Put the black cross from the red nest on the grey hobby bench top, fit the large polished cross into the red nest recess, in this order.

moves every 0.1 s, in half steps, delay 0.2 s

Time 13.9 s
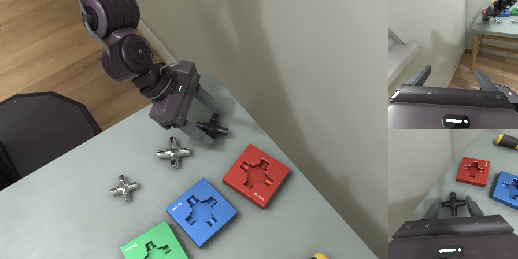C560 R506679354567572480472500404061e443579426 L424640478573559466445522420110e304583531

hold
R498500498500500500516
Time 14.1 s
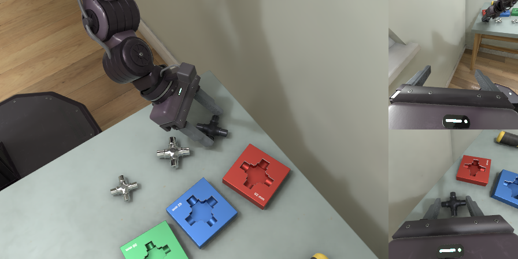C560 R506680354567572480471500404061e443579426 L424640478573559466445522420110e304583531

hold
hold
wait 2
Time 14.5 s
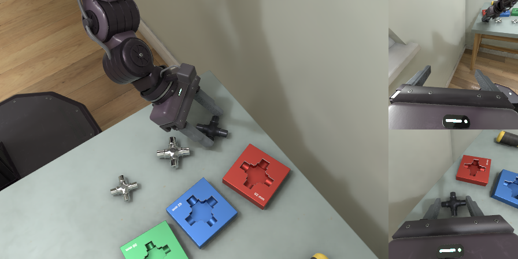C560 R506680354567572480472500404061e443579426 L424640479573559466445522420110e304583531

hold
R498496500
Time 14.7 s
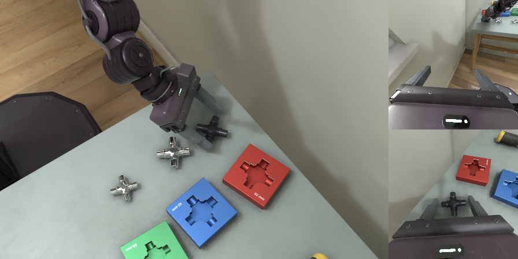C560 R506680354567572480471500404077e443579426 L424640478573559466445522420110e304583531

R498480500500496500500
R496464498500492500500
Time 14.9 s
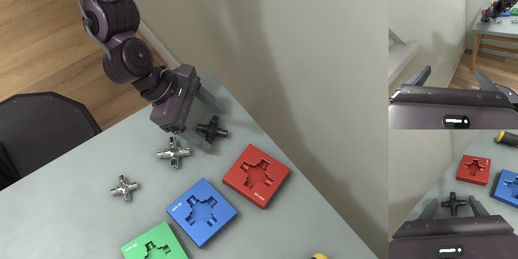C560 R506680354567572480471500404077e443579426 L424640478573559466445522420110e304583531

R485452491502486500500
R471450482502476502500
